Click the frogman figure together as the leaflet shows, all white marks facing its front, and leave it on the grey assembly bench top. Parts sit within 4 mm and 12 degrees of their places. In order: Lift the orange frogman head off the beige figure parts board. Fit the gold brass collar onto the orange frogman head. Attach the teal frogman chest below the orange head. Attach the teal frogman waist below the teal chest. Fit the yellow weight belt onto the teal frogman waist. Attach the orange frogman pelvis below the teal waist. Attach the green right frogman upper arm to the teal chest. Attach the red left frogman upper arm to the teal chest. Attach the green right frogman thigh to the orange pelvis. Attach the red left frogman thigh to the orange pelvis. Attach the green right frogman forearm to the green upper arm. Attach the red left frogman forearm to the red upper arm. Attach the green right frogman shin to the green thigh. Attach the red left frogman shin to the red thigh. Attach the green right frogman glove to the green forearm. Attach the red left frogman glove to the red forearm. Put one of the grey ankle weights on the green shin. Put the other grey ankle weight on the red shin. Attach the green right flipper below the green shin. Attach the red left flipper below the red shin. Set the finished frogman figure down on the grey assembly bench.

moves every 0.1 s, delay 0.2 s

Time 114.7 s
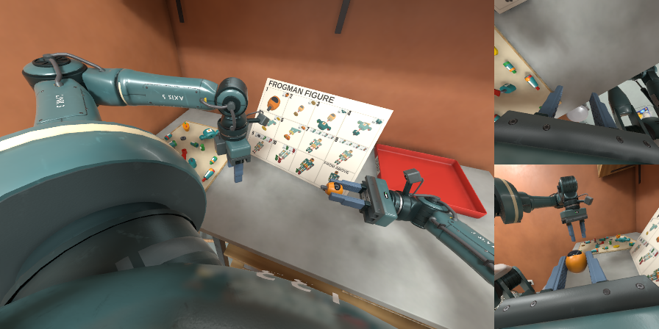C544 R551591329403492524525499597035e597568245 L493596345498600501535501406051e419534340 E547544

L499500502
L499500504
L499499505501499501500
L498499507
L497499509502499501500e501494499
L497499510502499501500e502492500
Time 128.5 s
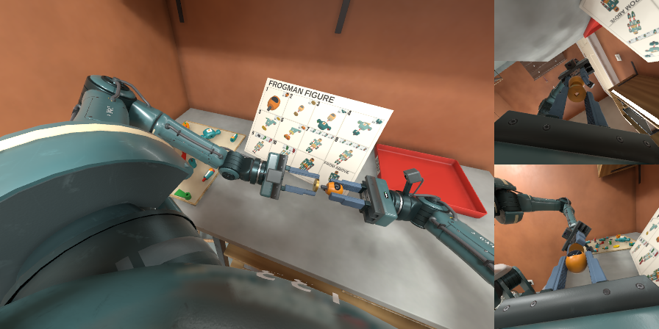C544 R551591329403492524525499597035e596568245 L545591330597507476521428566032e430544346 E547544

L505501499
L504500499
L504500499
L505500498
L506501498
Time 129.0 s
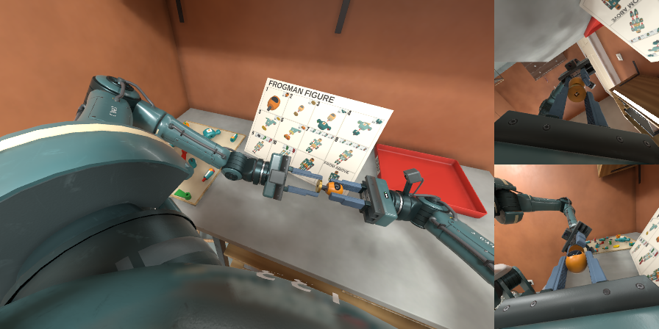C544 R551591329403492524525499597035e596568245 L546591329597507475522427565032e431545347 E547544

L507501498
L508500498
L508500497
L507500497
hold
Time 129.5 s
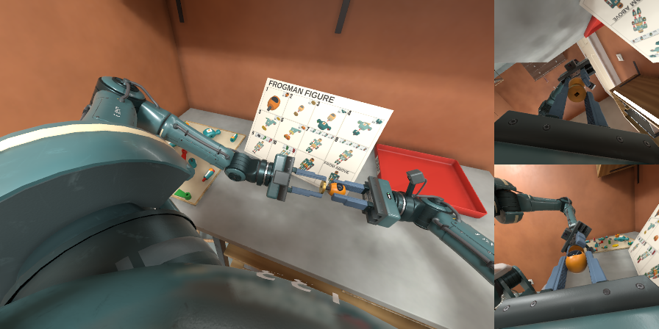C544 R553592329403492525525500597035e597568245 L549591329597507475522427565032e433546348 E547544

hold
L502499499
L499499499
L497499500
L496499500
L496499501
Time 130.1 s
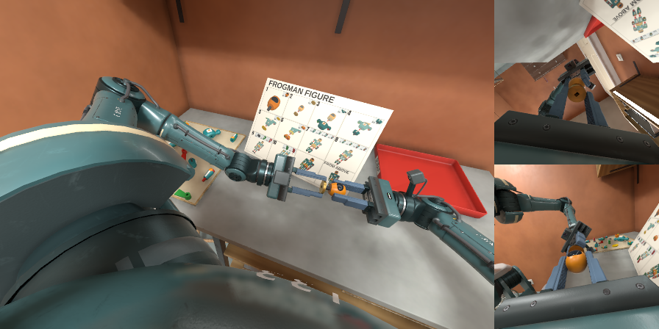C544 R552591329403492525525500597035e597568245 L548591329597507475522427565032e433546348 E547544

L496499501
L496500501
L495500501
L495500501
L496500501
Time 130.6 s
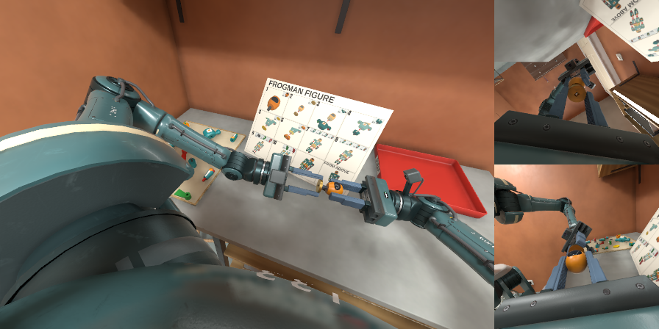C544 R551591329403492524525499597035e596568245 L546591330597507475522427565032e431545347 E547544

L497500501
hold
hold
hold
hold
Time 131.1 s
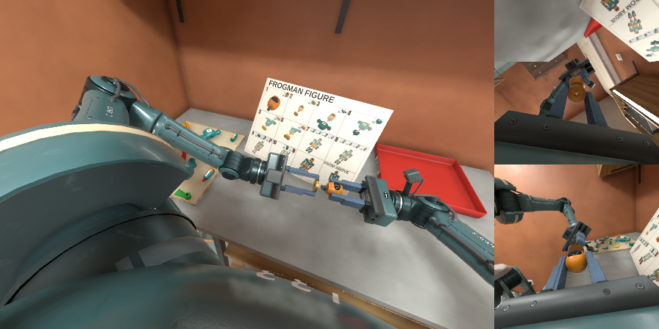C544 R551591329403492524525499597035e596568245 L544591330597507475522427565032e430545346 E547544

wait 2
L503500499501500500500
L505499499
L505500499501499500500
L504500499
L504500498
L505500499
L506501499
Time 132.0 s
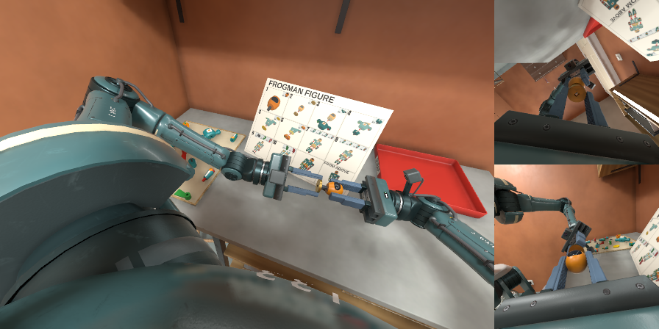C544 R551591329403492524525499597035e597568245 L546591330597507476521426564032e431545347 E547544

L507500498
L508500498
L509500497
hold
hold
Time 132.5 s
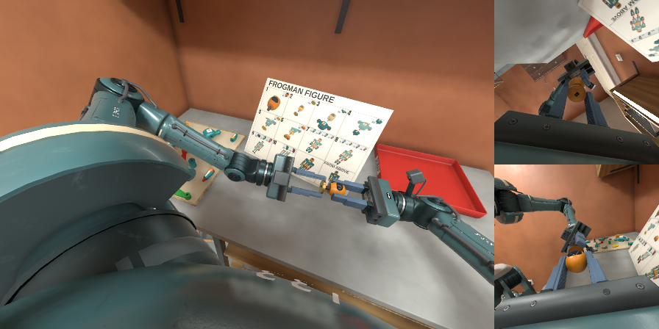C544 R553591329404492525525500597035e597568245 L549591329597507476521427564032e433546348 E547544

hold
L502499499
L500499499500501500500
L498499500
L496499500
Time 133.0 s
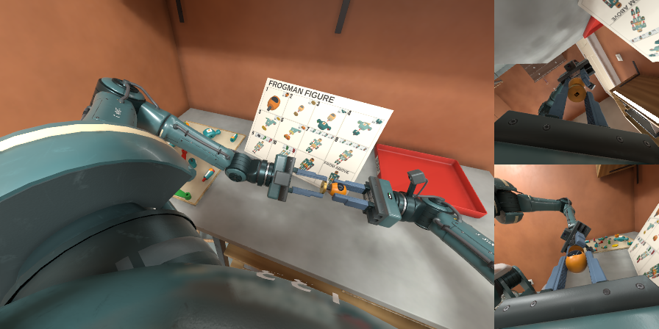C544 R553591329404492525525500597035e597568245 L549591329597507476521426564032e433546348 E547544

L496499501
L496499501
L496499501
L495500501
L495500502
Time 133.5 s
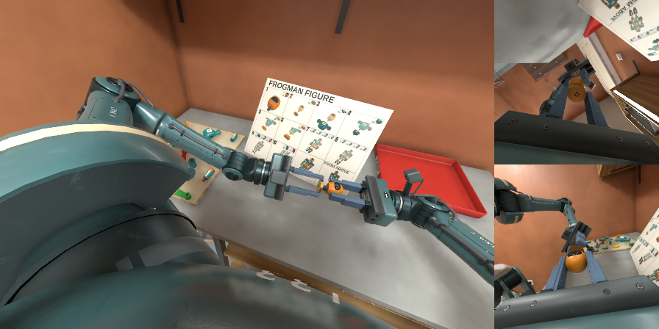C544 R551591329403492524525499597035e597568245 L547591329597507476522426564032e431545347 E547544

L496500502
L498500501
L499500500
hold
hold
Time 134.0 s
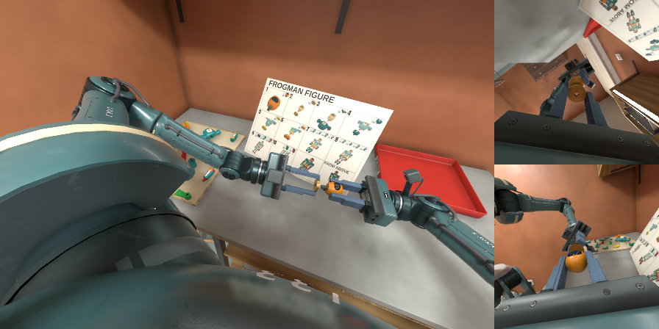C544 R551591329403492524525499597035e596568245 L545591330597507476522426564032e429545346 E547544

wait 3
L502500499e503498502
L503500499501500499500e505498503
L504500499
L504501499
L504501499
L505501499
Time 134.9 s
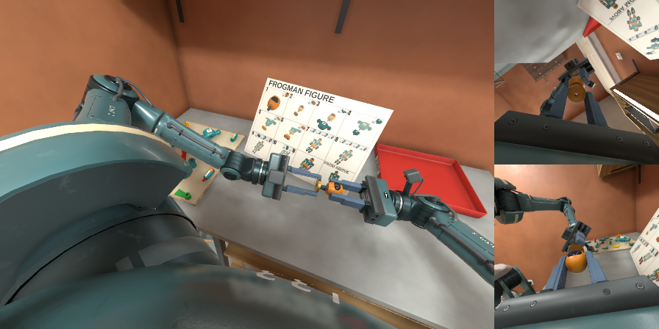C544 R551591329403492524525499597035e596568245 L546590330597507476521426563032e431544347 E547544

L506500498
L507500498
L508500497
L509500497
hold
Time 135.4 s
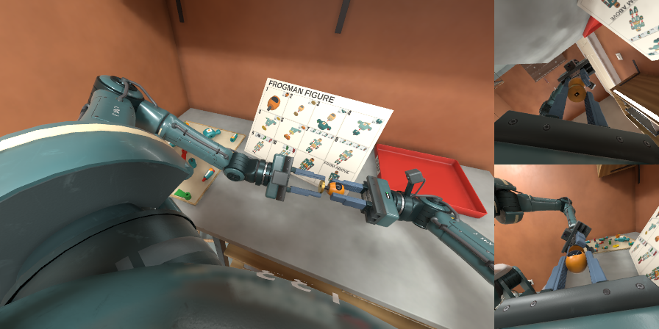C544 R552591329403492525525500597035e597568245 L548591329597507476521426564032e433545348 E547544

hold
hold
L501499499500501500500
L497498499
L495498500
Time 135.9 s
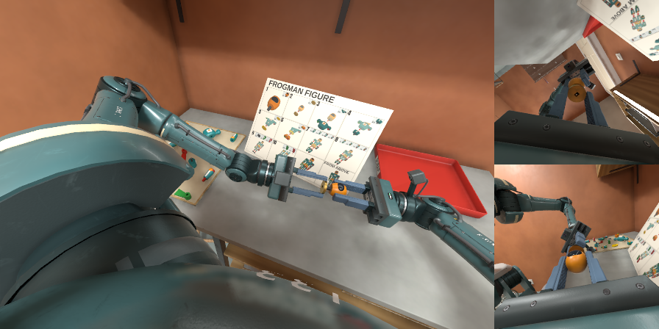C544 R553592329404492525525500597035e597568245 L549591329597507476521426563032e434546348 E547544

L494499501
L494499501
L495499501501500500500
L496499501506501499500
L497500501512501497500
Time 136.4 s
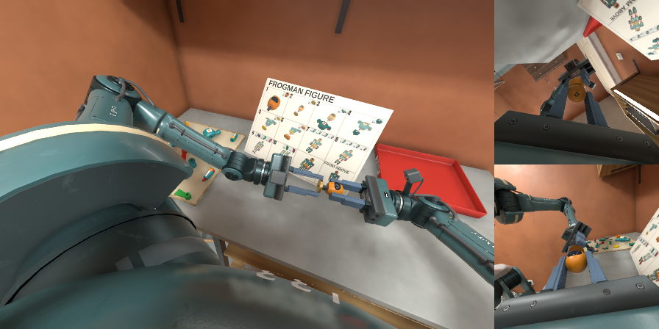C544 R551591329403492524525499597035e597568245 L546591329597507475522426563032e431545347 E547544

L497500501514501496500
L498500501512501497500
L499500500507501498500
hold
L500500500
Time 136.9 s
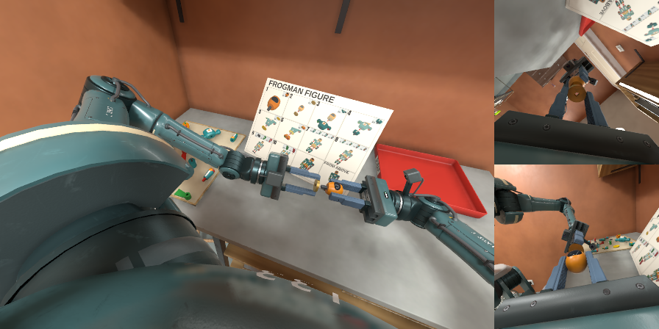C544 R551591329403492524525499597035e597568245 L545590330597507475519415548032e429545346 E547544

hold
hold
L502501500500499500500
L503501499
L504501498
L504500499
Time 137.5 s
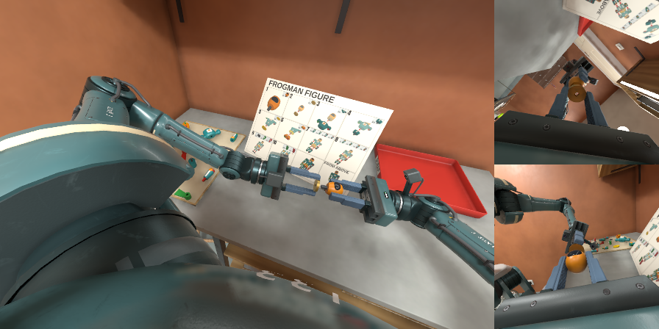C544 R551591329403492524525499597035e597568245 L545591330597507475518413547032e430545346 E547544

L504500499
L505501499501500500500
L506501498
L506500498
L507500498
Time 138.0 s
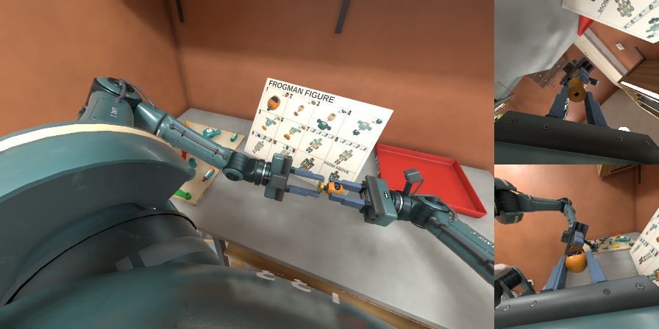C544 R551591329403492524525499597035e597568245 L548591329597507476518413546032e432546347 E547544

L506501499
L504501499
hold
hold
hold
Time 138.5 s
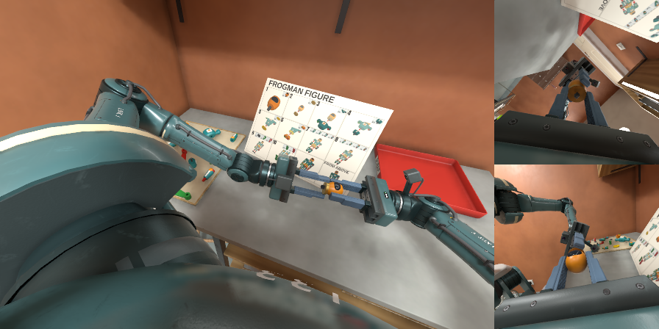C544 R551591329403492524525499597035e596568245 L550591329597507476518413546032e434547348 E547544

L500500500500500500540
L500500500500500500540
L500500500500500500540
L500500500500500500540
L500500500500500500540
L500500500500500500540
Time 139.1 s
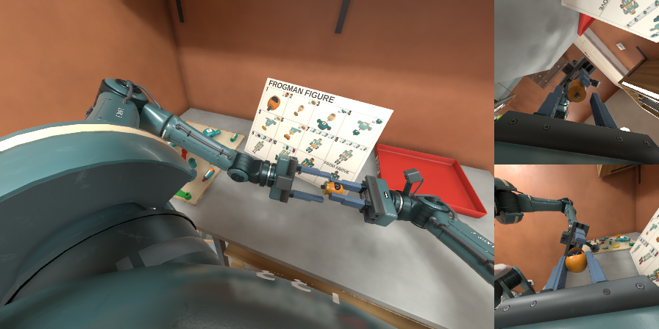C544 R551591329403492524525499597035e597568245 L550591328597507476518413546053e434547348 E547544

L500500500500500500539
hold
hold
hold
hold
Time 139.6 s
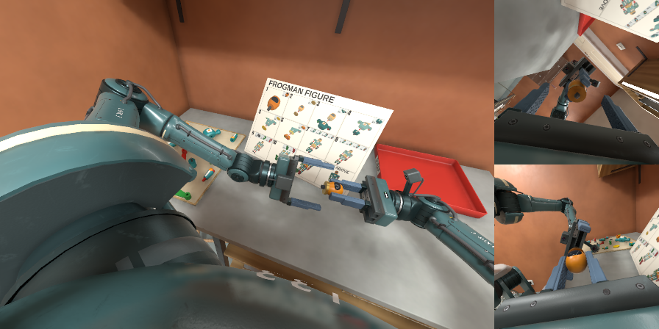C544 R551591329403492524525499597035e597568245 L550591328597507476518413546103e434547348 E547544

hold
L498500501
L495499502
L488499504501500501500
L480500507503500501500
L473502516511500503500
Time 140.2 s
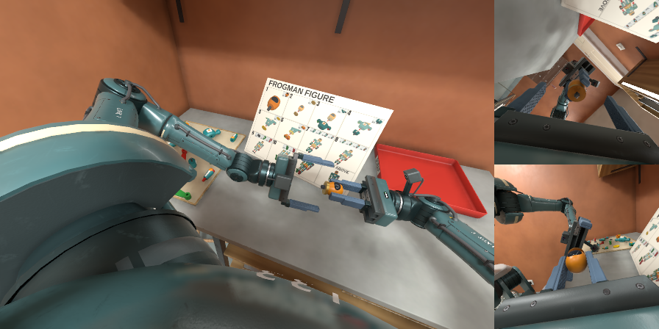C544 R551591329403492524525499597035e596568245 L549591329597507476518413546110e434546348 E547544

L470504526521501505500
L470506532528503507500
L472508534531505509500
L474508534531505510500
L472509537533507511500
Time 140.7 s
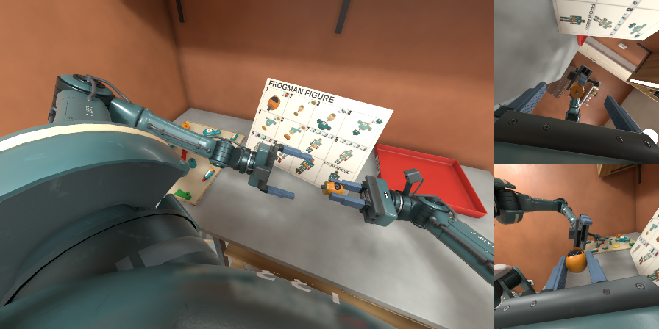C544 R551591329403492524525499597035e597568245 L536592339595521478525405520110e420542341 E547544

L470510539535511512500
L468511542537514513500
L466511544537516514500
L465510544536518516500
L465510544534520517500
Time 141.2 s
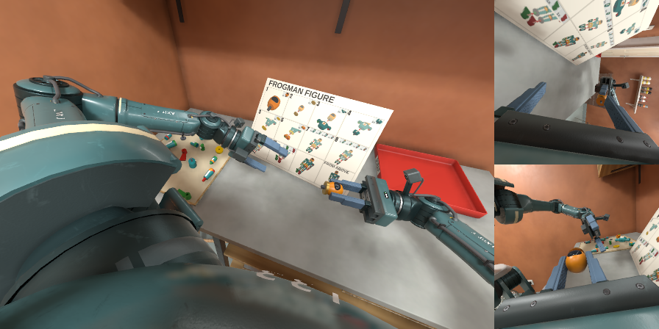C544 R551591329403492524525499597035e597568245 L520597359585551486542419458110e412541334 E547544

L464509545532523517500
L465509544529524518500
L465508544527526519500
L464508544526528520500
L464508544523529521500
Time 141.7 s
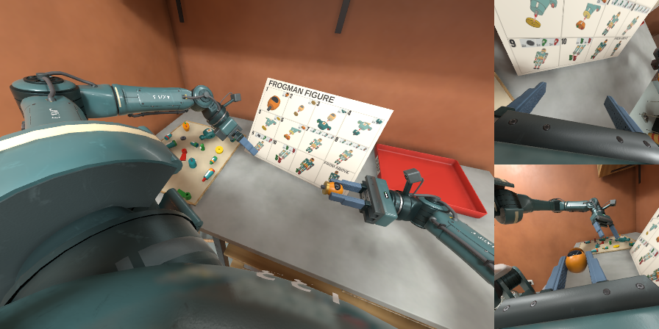C544 R551591329403492524525499597035e597568245 L501602383561579498531474409110e414540335 E547544

L464507544521530522500
L464507545518531522500
L464506545516532523500
L464506544513532524500
L464505544511533525500
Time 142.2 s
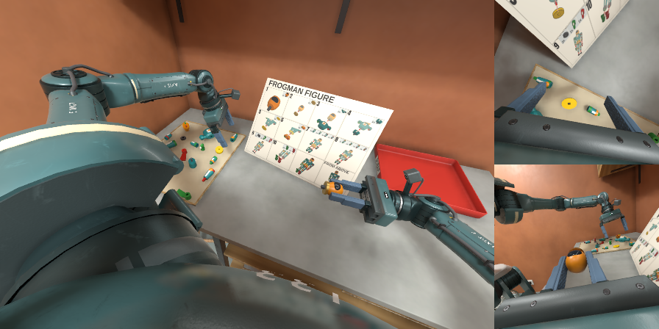C544 R551591329403492524525499597035e597568245 L481605407528595510479516404110e422540342 E547544

Re500499500 L465506542508532525500e532499516
L468508539505529524500
L477512530504521518500
L486519519502514512500
L493518509501507506500
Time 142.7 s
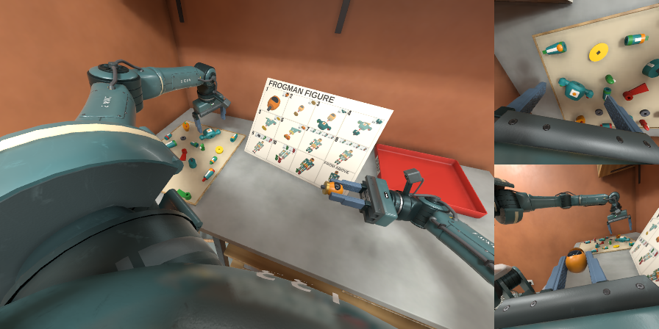C544 R551591329403492525525499597035e597568245 L462609429493598520424508435110e437540350 E547544

L498513503
L500507501
L501503500
hold
hold
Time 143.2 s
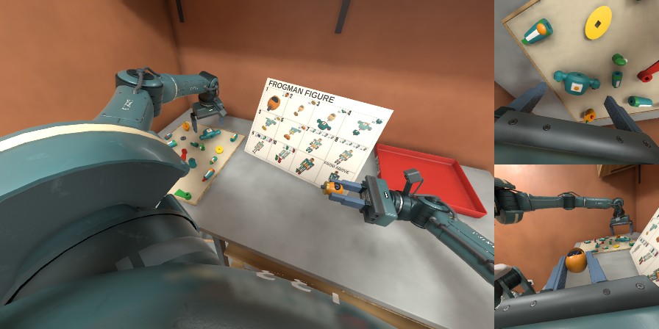C544 R551591329403492524525499597035e597568245 L458616434485596523416500446110e444543352 E547544

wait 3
L501503500
L501507500
L501512499
L500516499
L500518500
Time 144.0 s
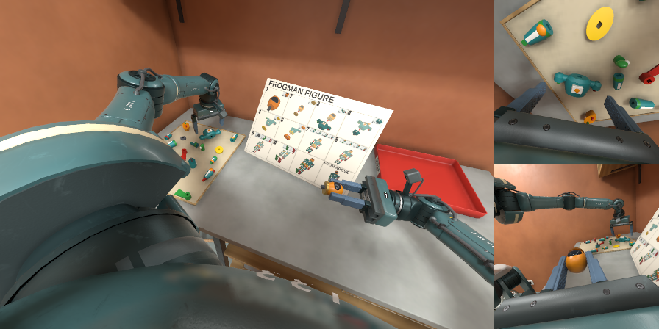C544 R551591329403492524525499597035e597568245 L458618434485596523416500446110e445544353 E547544

L500517500
L501512500
L500507500
hold
hold
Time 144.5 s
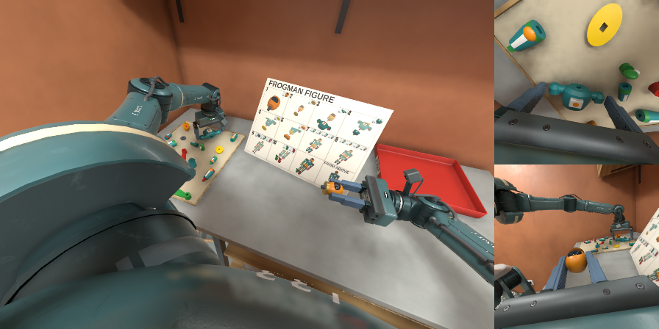C544 R551591329403492524525499597035e597568245 L458625433485596523416500446110e447548353 E547544

hold
L500500500500500500460
L500500500500500500460
L500500500500500500460
L500500500500500500460
L500500500500500500490
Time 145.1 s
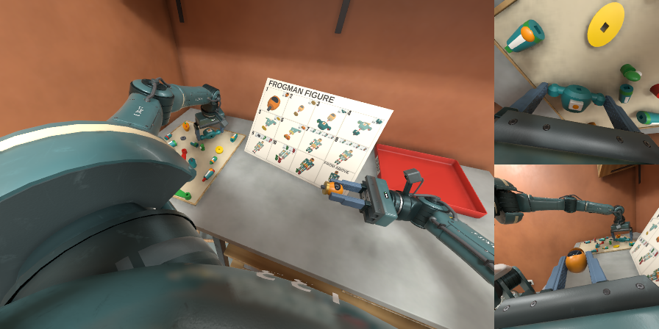C544 R551591329403492524525499597035e597568245 L458626434485596523416500446105e448548353 E547544

L500500500500500500490
L500500500500500500490
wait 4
L500495499
L499489497
L494481489500498500500
L489475478500495500500
L482475463499492499500
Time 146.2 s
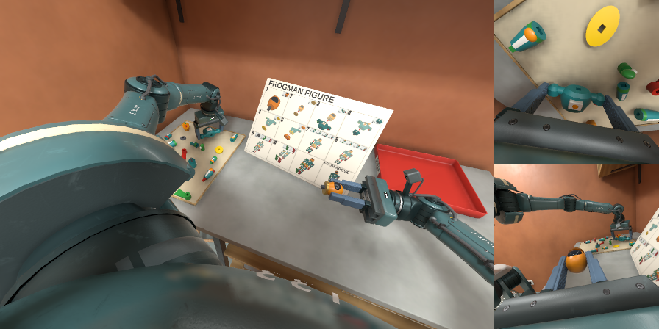C544 R551591329403492524525499597035e596568245 L458623432485596523416500445101e446547353 E547544

L477480451499489499500
L475487443499486500500
L476493440499483500500
L476500438499480500500
L476507435499477500500e465502462
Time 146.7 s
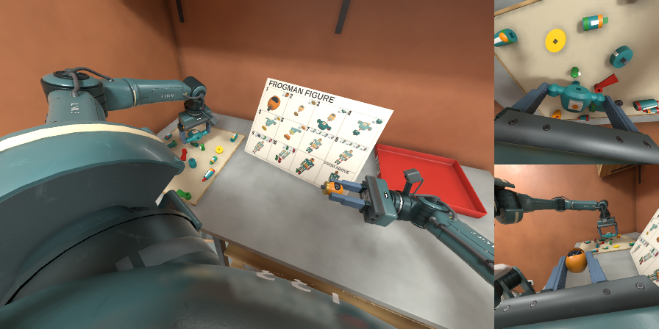C544 R551591329403492524524499597035e597568245 L449613412482596520426500433101e420540341 E547544

L477512436499476500500e469502464
L479514439499476501500e474501466
L482517450499481501500e483499475
L487520464499486501500e490499484
L493519481500492501500
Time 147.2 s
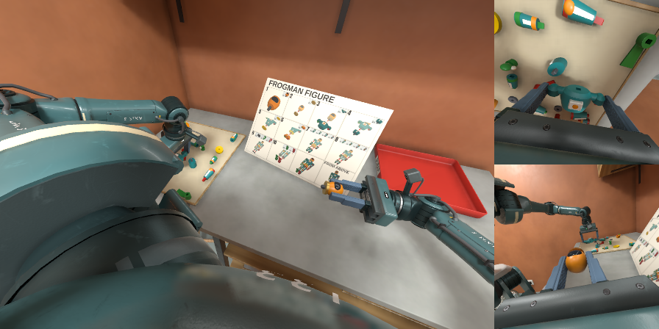C544 R551591329403492524525499597035e597568245 L437617377475596511462500408101e402540321 E547544

L497517492
L500511498
L500505500
hold
L500500500
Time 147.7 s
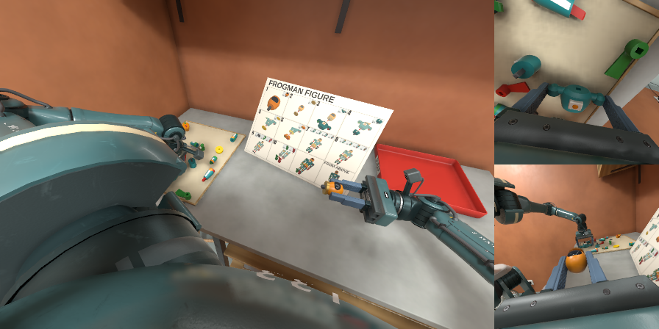C544 R551591329403492524525499597035e597568245 L434626369474596508471500404101e400540318 E547544

hold
L500500500
L500500500500500500510
hold
hold
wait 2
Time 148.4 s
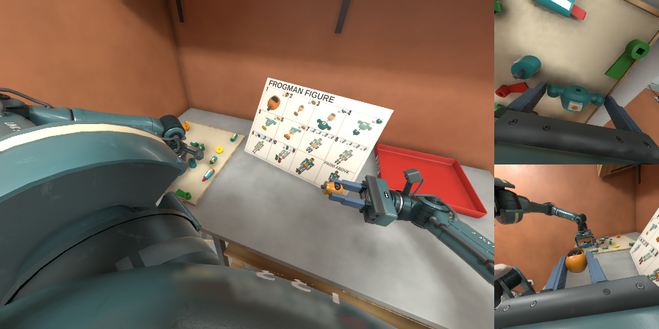C544 R551591329403492524525499597035e597568245 L434626370474596508471500404110e400540318 E547544

hold
hold
L500497500
L500492500
L497484501499500498500
L493478502498500495500
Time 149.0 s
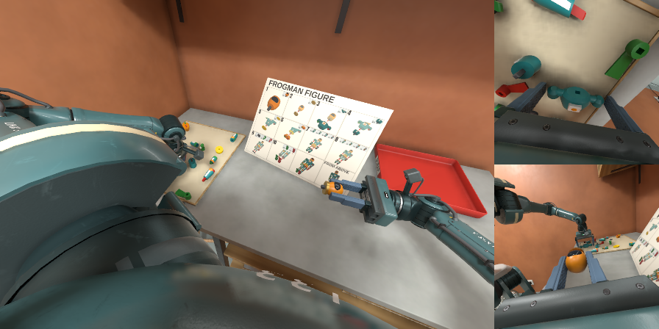C544 R551591329403492524525499597035e597568245 L434625370474596508471500404110e400540318 E547544

L485480505497500490500e488504477
L478485507496500486500
L479492507496500487500
L486496505497500491500
L494499503
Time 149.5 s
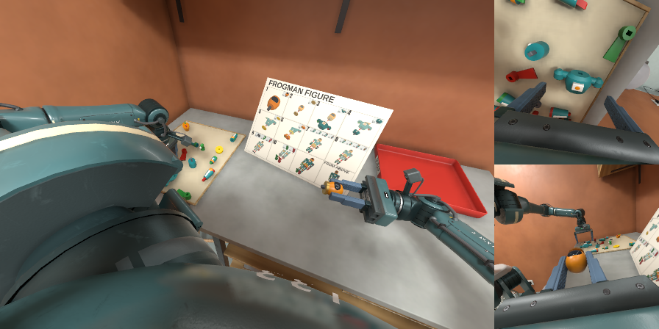C544 R551591329403492524525499597035e597568245 L428616371487599504471500404110e395541309 E547544

L498500501500500499500
hold
hold
hold
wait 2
L499502500499500497460
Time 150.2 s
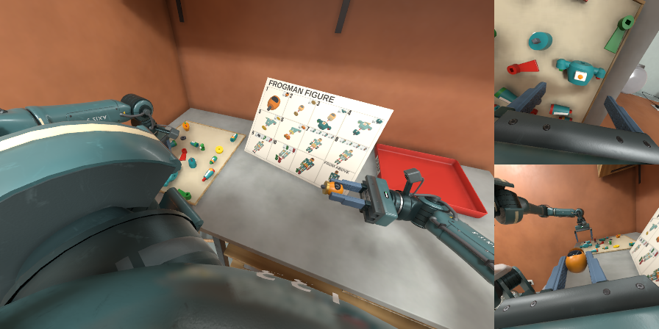C544 R551591329403492524525499597035e597568245 L424615373495600502471500404110e394541307 E547544

L499505500498500494460
L498510500497500490460
L498514500496500487460
L498515501496500487460
L499515501497500490460e502510503
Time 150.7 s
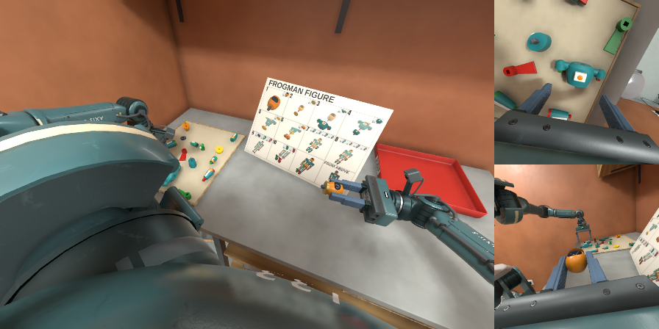C544 R551591329403492524525499597035e597568245 L424618373506600498471500404086e394542307 E547544

L500515501499500495460
L500515500500500499463
L500511500500500500500
L500507500
hold
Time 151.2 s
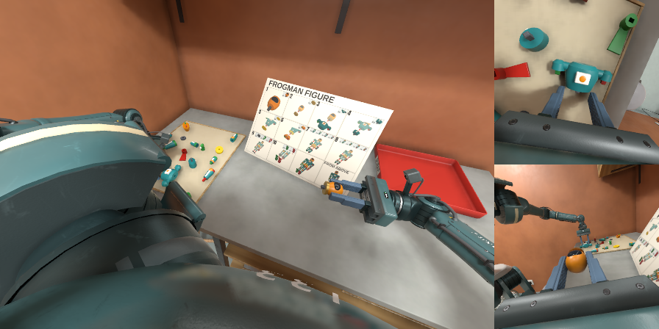C544 R551591329403492524525499597035e597568245 L423626373518598495470500404045e395546308 E547544

hold
hold
L500500500500500500474
hold
hold
hold
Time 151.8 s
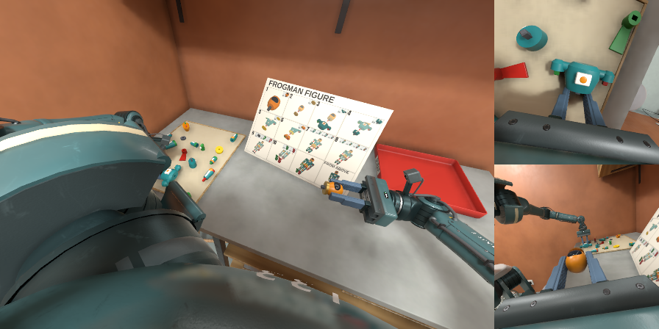C544 R551591329403492524525499597035e597568245 L423628373518598495470500404022e395546309 E547544

hold
hold
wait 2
L500495500
L500488499
L505478498
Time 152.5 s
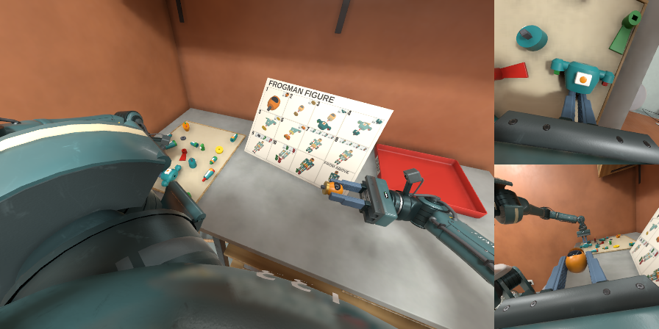C544 R551591329403492524525499597035e597568245 L423628373518598495470500404007e395546309 E547544

L512470495e496496491
L527470489500499502500e497497493
L542476484500499503500e499497498
L554480480500499503500e502495506
L558482478501499503500e504495511
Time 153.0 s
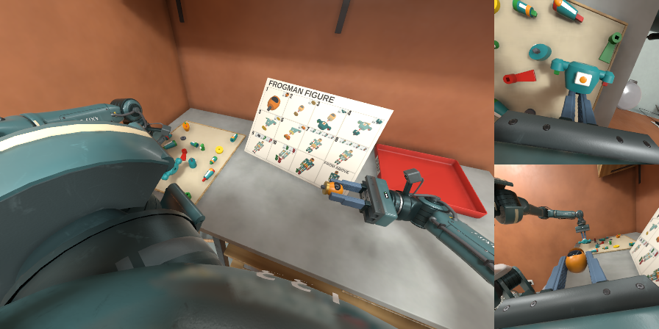C544 R551591329403492524525499597035e597568245 L429616371517598495471500404007e394544305 E547544

L560483477501499503500e508496519
L559483477500499503500e511497525
L559484477500499503500e517499532
L559483477501499503500e524499538
L559483477501499503500
